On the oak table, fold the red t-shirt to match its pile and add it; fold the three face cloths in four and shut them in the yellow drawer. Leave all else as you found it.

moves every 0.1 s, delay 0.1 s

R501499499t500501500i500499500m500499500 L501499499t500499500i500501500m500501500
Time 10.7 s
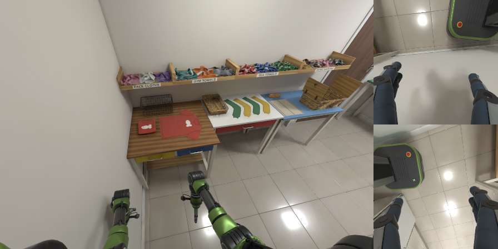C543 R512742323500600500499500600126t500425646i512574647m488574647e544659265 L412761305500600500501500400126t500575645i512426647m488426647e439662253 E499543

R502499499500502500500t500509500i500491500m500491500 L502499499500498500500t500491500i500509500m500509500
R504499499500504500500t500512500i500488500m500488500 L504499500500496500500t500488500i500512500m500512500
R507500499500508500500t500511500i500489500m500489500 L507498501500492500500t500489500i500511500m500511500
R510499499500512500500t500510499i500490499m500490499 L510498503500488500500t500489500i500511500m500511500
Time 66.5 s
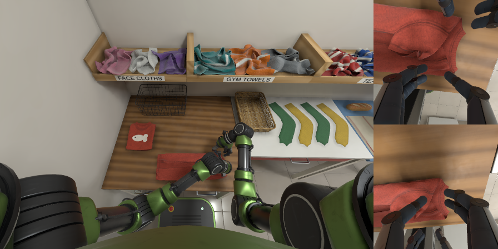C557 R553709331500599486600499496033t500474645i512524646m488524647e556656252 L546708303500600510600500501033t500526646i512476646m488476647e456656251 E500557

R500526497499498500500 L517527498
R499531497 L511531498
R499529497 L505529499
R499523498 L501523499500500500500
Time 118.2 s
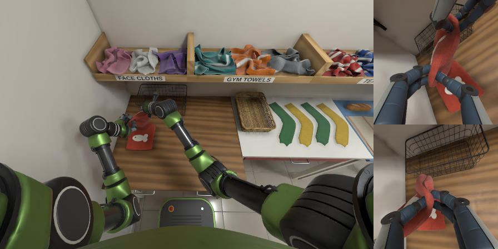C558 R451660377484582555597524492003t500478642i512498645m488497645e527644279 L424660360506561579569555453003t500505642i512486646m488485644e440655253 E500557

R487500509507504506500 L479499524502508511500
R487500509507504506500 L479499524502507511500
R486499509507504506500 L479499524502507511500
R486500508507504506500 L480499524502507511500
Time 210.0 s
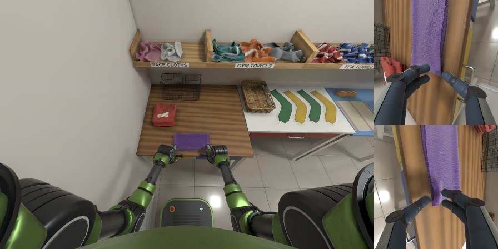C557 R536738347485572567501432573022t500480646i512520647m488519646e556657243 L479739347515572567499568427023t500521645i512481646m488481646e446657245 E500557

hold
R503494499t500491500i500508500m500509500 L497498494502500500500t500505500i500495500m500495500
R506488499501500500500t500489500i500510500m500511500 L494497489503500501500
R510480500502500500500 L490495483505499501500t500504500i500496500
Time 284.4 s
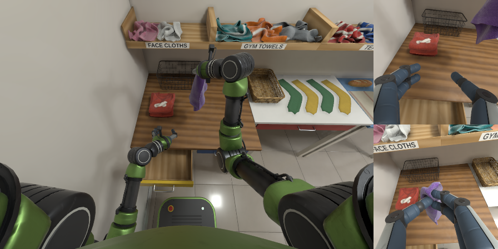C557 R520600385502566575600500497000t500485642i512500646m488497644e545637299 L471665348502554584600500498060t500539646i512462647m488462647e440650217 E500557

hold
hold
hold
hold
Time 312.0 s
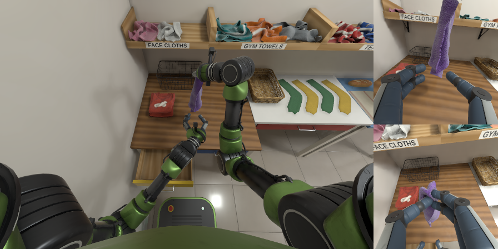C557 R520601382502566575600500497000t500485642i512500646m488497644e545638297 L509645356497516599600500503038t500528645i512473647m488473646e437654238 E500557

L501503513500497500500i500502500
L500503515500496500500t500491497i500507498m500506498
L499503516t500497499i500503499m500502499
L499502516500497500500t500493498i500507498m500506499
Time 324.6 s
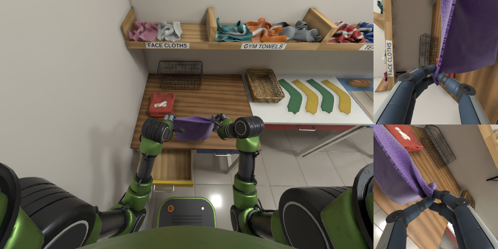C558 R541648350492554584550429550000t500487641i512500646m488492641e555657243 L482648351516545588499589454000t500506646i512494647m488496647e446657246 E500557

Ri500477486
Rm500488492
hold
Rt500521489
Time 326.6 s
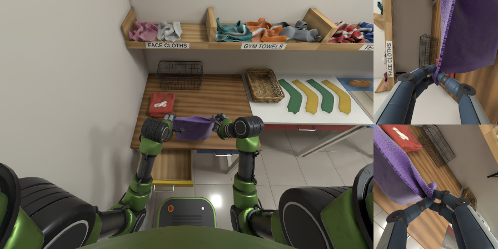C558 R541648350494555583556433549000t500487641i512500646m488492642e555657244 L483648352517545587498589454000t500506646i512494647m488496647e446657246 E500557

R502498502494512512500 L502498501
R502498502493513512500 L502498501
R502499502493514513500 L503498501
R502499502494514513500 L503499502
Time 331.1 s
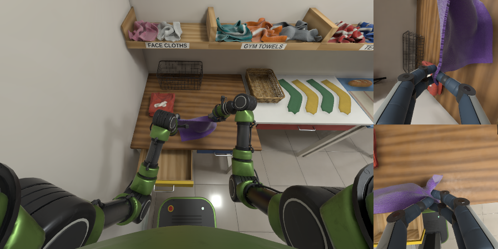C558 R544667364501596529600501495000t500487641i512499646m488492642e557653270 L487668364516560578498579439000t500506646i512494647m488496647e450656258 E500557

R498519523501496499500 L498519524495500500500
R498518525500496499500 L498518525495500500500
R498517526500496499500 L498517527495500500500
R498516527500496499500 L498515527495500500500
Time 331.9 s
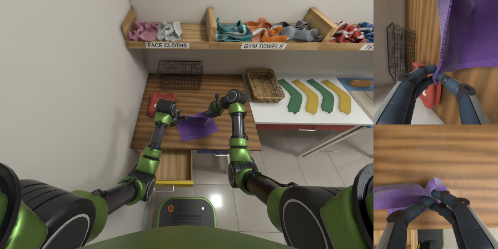C558 R543681382501596529600497504000t500487641i512499646m488492642e556648282 L486681382516569570498571430000t500506646i512494647m488496647e454651274 E500557

R499512527500496499500 L499512528495500500500
R499511527500496499500 L499511528496500500500
R499510526501496499500 L499509527496500500500
R499509524501496499500 L499508524496500500500
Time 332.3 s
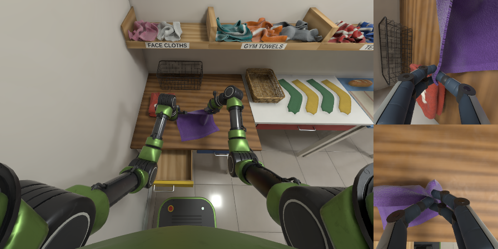C558 R543686392501596529600496509000t500487641i512499646m488492642e557643291 L486686392516573566498568426000t500506646i512494647m488496647e456646285 E500557

R499506519501497499500 L499506519
R500504514500498499500 L499504514498500500500
R500501508 L500502507
R500500503
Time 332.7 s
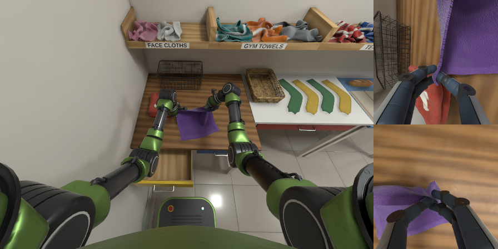C558 R543689399501595530599495513000t500487641i512499646m488492642e557638298 L485689399516576563498565424000t500506645i512494647m488496647e457641293 E500557

hold
L499499499
hold
hold
hold
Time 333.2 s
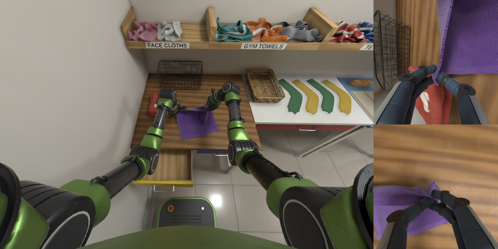C558 R543689401501595530599495513000t500487641i512499646m488492642e557637300 L485689401516576563498564423000t500506645i512494647m488496647e457640294 E500557

R500499499500499500500 L501499495500499500500
R501499498500497500500 L502499490500498500500
R502499497500496500500 L503500484500497500500
R503500496500495500500 L504500480500495500500
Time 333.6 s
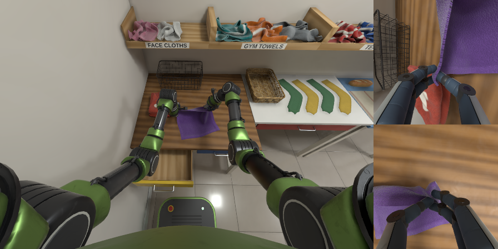C558 R543689400501596530599495515000t500487641i512499646m488492642e557637300 L486689399515576563499564423000t500506645i512494647m488496647e457641293 E500557

R503501495500494500500 L506502476500494500500
R503502494500493500500 L507503474500493500500
R503503492500492500500 L507504473501493500500
R504504491500493500500 L507505473501493500500
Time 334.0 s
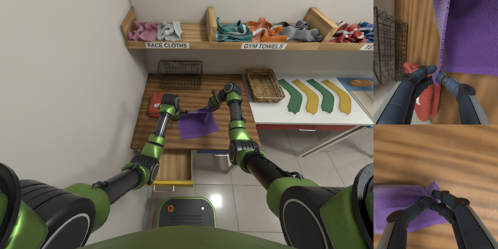C558 R544690399498596530597495522000t500487641i512499646m488492642e558637300 L488690391510576564505564424000t500506645i512494647m488496647e457645287 E500557

R504506489500493500500 L507506473502493500500
R504508487500494500500 L507508474502493501500
R504510485500493500500 L507510474503494501500
R504511484500494500500 L507512474503494501500
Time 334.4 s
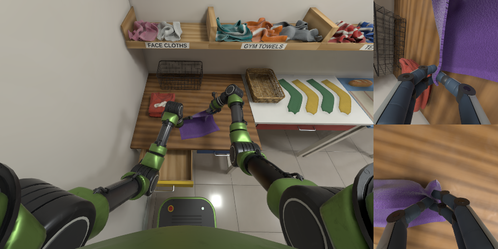C558 R545692395496596529595495530000t500487641i512499646m488492642e559638298 L490692382504574567511566426000t500506645i512494647m488496647e457649278 E500557

R504512483500494500500 L507512475502495500500
R504513482500495500500 L506513476501495500500
R504514482500496500500 L506514477501496500500
R504516481500496500500 L506516477500496500500
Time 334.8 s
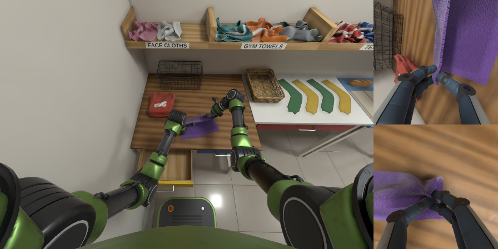C558 R547697390494595529593495537000t500487641i512499646m488492642e559641294 L492697374499573569515568428000t500506645i512494647m488496647e456653270 E500557

R505517481 L506517478500497500500
R505517481500497500500 L505517479500497500500m500525485
R505516483 L505517480
R504515484 L504516483
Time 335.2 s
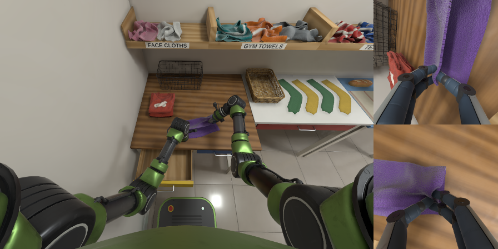C558 R549703384493595529591495540000t500487641i512499646m488492642e560644289 L494703366497573569518568429000t500506645i512494647m488496647e455654264 E500557

R503513487 L503513486
R502510489 L502510490
R501505493 L501505494
L500502497
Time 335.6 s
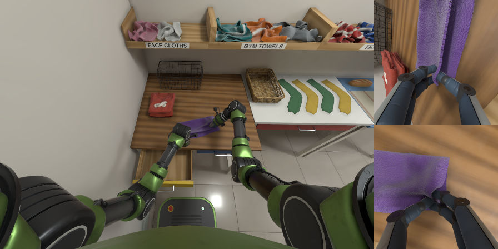C558 R550708379492595529591495541000t500487641i512499646m488492642e560647285 L496708362496573569518568429000t500506645i512494647m488496647e454655260 E500557

hold
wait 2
R500500499500499500500 L500500499
R500501498 L500501498
R501502497500499499500 L500502497
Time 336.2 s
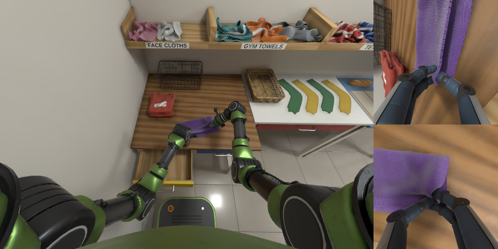C558 R550708379492595529591495541000t500487641i512499646m488492642e560647284 L496708361496573569518568429000t500506645i512494647m488496647e453655259 E500557

R501502496500498499500 L500502497
R501503495 L500503496
R501504495500498499500 L501503496
R502504495500498499500 L501504496
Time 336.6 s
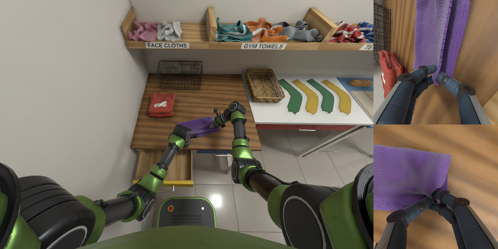C558 R550709378492596529590494543000t500487641i512499646m488492642e560647284 L496709361496573569518568429000t500506645i512494647m488496647e453655259 E500557

R502503495 L500503496
R501502496501498500500 L500503497
R501502497 L500502497
hold
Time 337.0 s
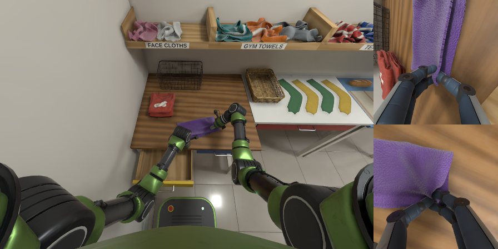C558 R551711377492596529589494545000t500487641i512499646m488492642e560648283 L496711360496573569518568429000t500506645i512494647m488496647e453656258 E500557

hold
hold
L499497500t500470480i500525486
R499498499t500514494i500488492m500497497 L499495500t500479486i500516490m500516490
R499497499t500501501i500507499m500515503 L500494499t500498496i500500497m500499497
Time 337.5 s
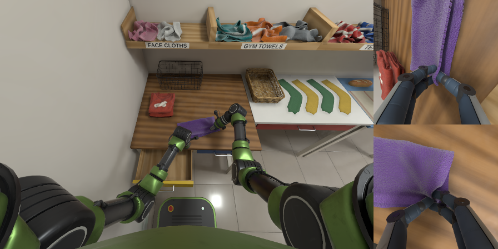C558 R551711376492595529589493545000t500487641i512499646m488492642e560648283 L496711359496573569518568429000t500506645i512494647m488496647e453656258 E500557

R500496499t500492504i500520501m500523504 L500494499t500513500i500488499m500486499
R500497499t500489505i500522501m500521504 Lt500516501i500487500m500484500
Rt500488504i500519500m500522503 Lt500517502i500486501m500484501
Rt500495501i500508500m500513502 Lt500508501i500493501m500492501
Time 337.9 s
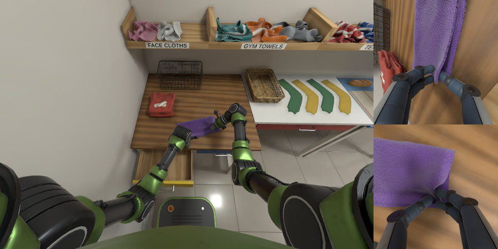C558 R551710376492595529589493545012t500483644i512514646m488509645e560648283 L496709360496573569518568429010t500514645i512487646m488487646e453656258 E500557

Ri500502500m500507501 Lt500501500i500498500m500498500
Li500501500m500501500
Ri500499500
Ri500499500 Lm500501500
L500499498m500501500
R499496499 L501498495
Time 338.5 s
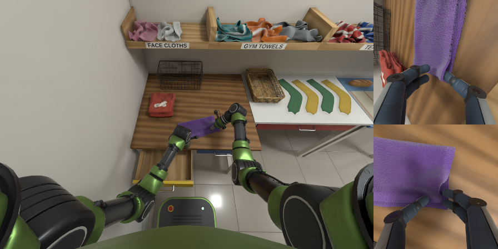C558 R551710376492595529589494545027t500478645i512522646m488521647e560648283 L496709360496573569518568429023t500521645i512481646m488480647e453656258 E500557

R499493499 L503497490
R500489499 L504495485
R500485499 L504492481
R500481499 L503489482
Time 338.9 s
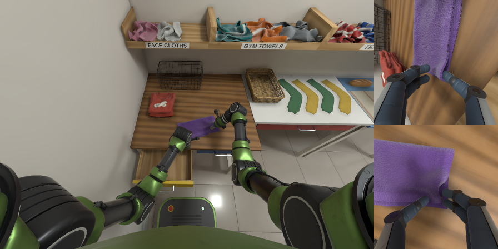C558 R551709376492595529589493545026t500478645i512521646m488521647e560648282 L497708357496573569518568429023t500521645i512481646m488481646e452656256 E500557

R501478499 L501486484
R503477500 L498482489
R506476501 L495479491
R509477501 L493477494
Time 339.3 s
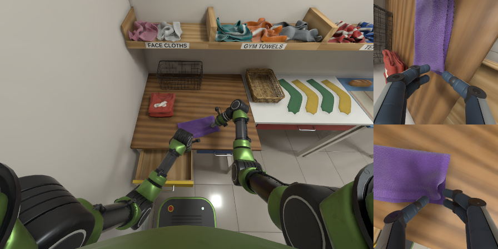C558 R552702377492595529589493545026t500478645i512521646m488521647e560648282 L498704352496573569518568429023t500521645i512481646m488481646e451657253 E500557

R510478502 L491476496
R509482501 L491479498
R507486501 L492483499
R504492500 L494490499500499500500
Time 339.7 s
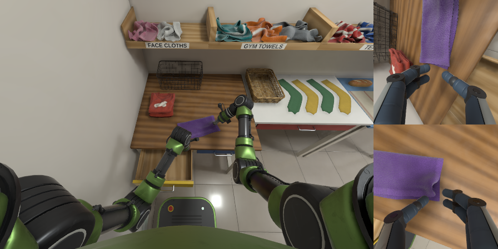C558 R555694377492595529589494545026t500478645i512521646m488521647e561647284 L495696350497573569518568429023t500521645i512481646m488481646e450657251 E500557

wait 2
R500499499
hold
Rt500488500i500491500m500494500
Rt500475501i500480492
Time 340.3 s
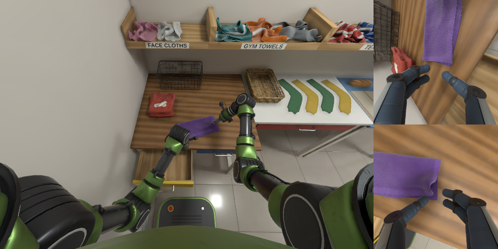C558 R556692377492595529589494545026t500478645i512521646m488521647e562647284 L494694350496573568519568429023t500521645i512481646m488481646e449657251 E500557

Rt500475500i500480492
Rt500481500i500480491m500497500
Rt500491499i500483489
Ri500486490
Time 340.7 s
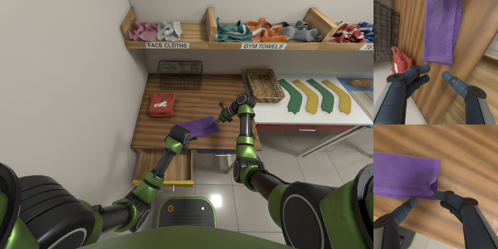C558 R556692378492595529589493545038t500453646i512501639m488515647e562647284 L494694350496573568519568429023t500521645i512481646m488481646e449657251 E500557

Ri500491492
Ri500495492
Ri500497494
hold
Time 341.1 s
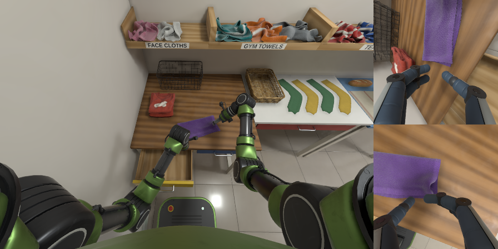C558 R556692378492595529589493545034t500450646i512487627m488515647e562647284 L494694350496573568519568429023t500521645i512481646m488481646e449657251 E500557

hold
R500503502498501501500
R500507505497502504500
R500512508495504507500
R500515510494505509500
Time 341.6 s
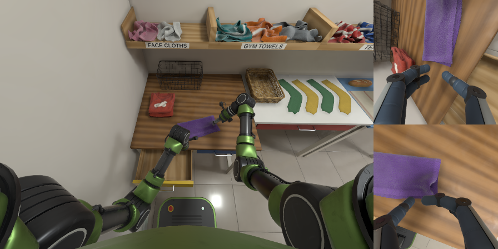C558 R556694378491596527589496545034t500450646i512486625m488515647e562646286 L494694350496573568519568429023t500521645i512481646m488481646e449657251 E500557

R500518511492506511500
R500519511491507512500
R500519510490507513500
R499518508490507513500
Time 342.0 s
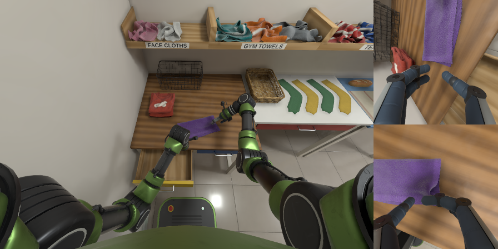C558 R556700382480596520592511538034t500450646i512486625m488515647e566641293 L494694350496573568519568429023t500521645i512481646m488481646e449657251 E500557

R499515506491508513500
R498513503491508513500
R496511501492506511500
R493509499494505508500
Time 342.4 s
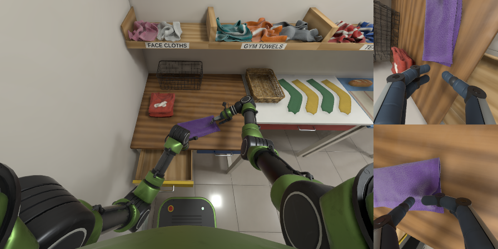C558 R555706384466594510591530527034t500450646i512486625m488515647e570632303 L494694350496573568519568429023t500521645i512481646m488481646e449657251 E500557

R487507497
R482505495499501502500
R480503494
R482500495
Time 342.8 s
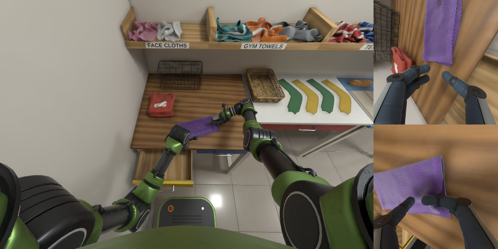C558 R552709384460591507590538521034t500450646i512486625m488515647e571628308 L494694350496573568519568429023t500521645i512481646m488481646e449657251 E500557

R485499496
R489499496
R493499497
hold
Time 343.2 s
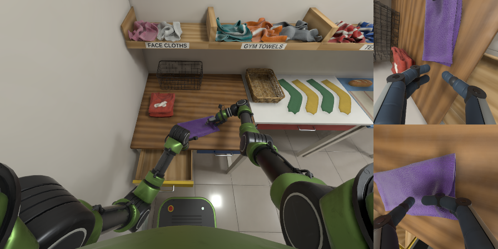C558 R546710383459591507590538522034t500450646i512486625m488515647e568631305 L494694350496573568519568429023t500521645i512481646m488481646e449657251 E500557

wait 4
R499498499
hold
hold
hold
R499498497
R500497494
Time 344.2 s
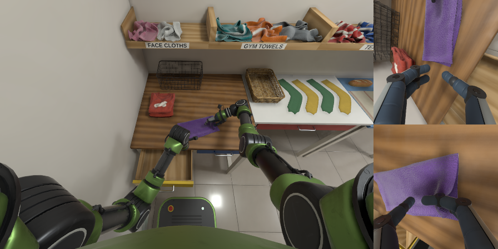C558 R545710383459591507590538522034t500450646i512486625m488515647e568632305 L494694350496573568519568429023t500521645i512481646m488481646e449657251 E500557

R501496492
R502495490
R503495487
R504495486
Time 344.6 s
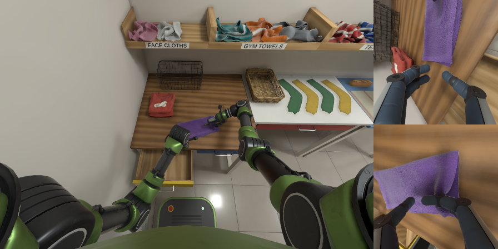C558 R546709381459591507590538522034t500450646i512486625m488515647e567635301 L494694350496573568519568429023t500521645i512481646m488481646e449657251 E500557

R505495486
R506496486
R507497486
R508498486
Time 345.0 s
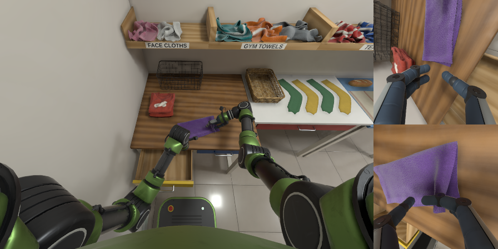C558 R548707377459591507590538522034t500450646i512486625m488515647e567640295 L494694350496573568519568429023t500521645i512481646m488481646e449657251 E500557

R509499487
R509501488
R510501489
R511501490
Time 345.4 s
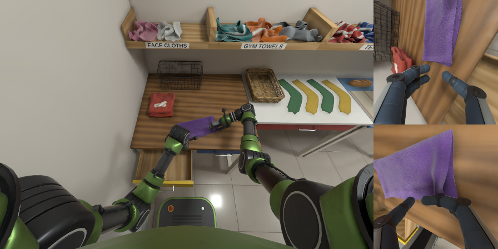C558 R551707372459591507590538522034t500450646i512486625m488515647e568643291 L494694350496573568519568429023t500521645i512481646m488481646e449657251 E500557

R511500491
R512500492
R512499492
R513498493
